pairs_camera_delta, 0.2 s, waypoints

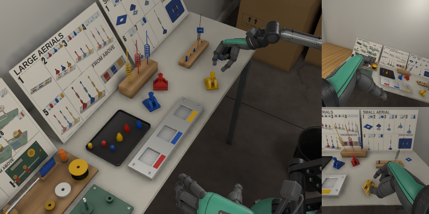R 216 -154 1442, -44 82 37, -65 -57 50, 14, tips 15 26 124, 16 67 125, 6 43 74, -10 40 66, -22 39 60. L 101 159 801, -4 -25 97, 98 15 8, 96, tips 15 12 123, 21 -106 124, 4 -106 125, -13 -107 122, -28 -104 102. Base. Camera 1081, 0 -65 -76

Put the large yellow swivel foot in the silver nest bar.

R: position x=-7 y=+9 z=+7 grip=+1 thumb thumb_x=+0 thumb_y=+0 thumb_z=+0 index index_x=+0 index_y=+0 index_z=+0 middle middle_x=+0 middle_y=+0 middle_z=-1 ring ring_x=+0 ring_y=+0 ring_z=-1 little little_x=+1 little_y=+0 little_z=-1 | base forward=+0 left=+0 turn_left=+0.0
